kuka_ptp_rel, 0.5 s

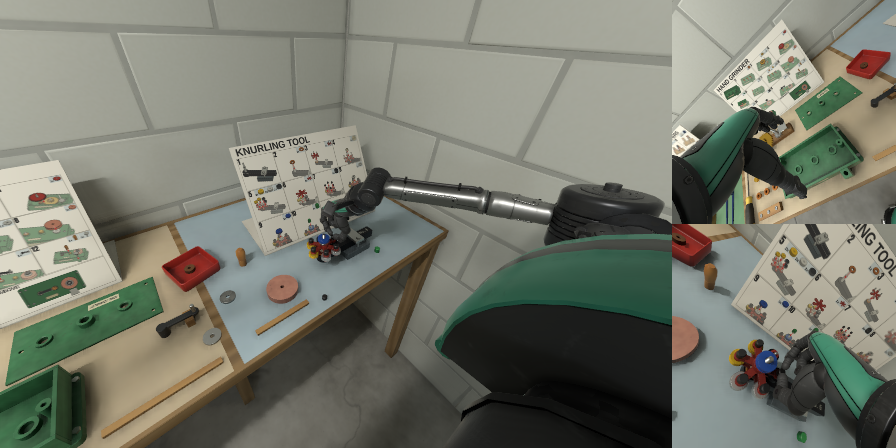R joints 49 79 -57 104 62 -48 30, 509 -383 925, -1 0 -100, 100 2 -1, 2, tips 18 34 106, 19 56 109, 6 45 64, -10 42 58, -22 41 52. L joints 39 61 -14 130 58 -97 41, 439 264 1102, 0 0 -100, -100 0 0, 96, tips 15 12 123, 21 -106 124, 4 -106 125, -13 -107 122, -28 -104 102. Torso joints 300. Base. Head -38 34. Camera 101 -54 1369, 61 -50 -61, -61 -79 4

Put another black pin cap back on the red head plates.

R: PTP_REL {A1 -0.30, A2 -0.15, A3 -0.15, A4 -0.21, A5 -0.30, A6 0.39, A7 0.12}
R: GRIP(0.1)
R: SET_thumb({thumb_x -0.3, thumb_y 1.6, thumb_z -1.1})
R: SET_index({index_x 0.6, index_y -2.5, index_z -1.7})
L: PTP_REL {A1 0.11, A2 -0.08, A3 -0.11, A4 -0.08, A5 -0.05, A6 -0.03, A7 -0.03}
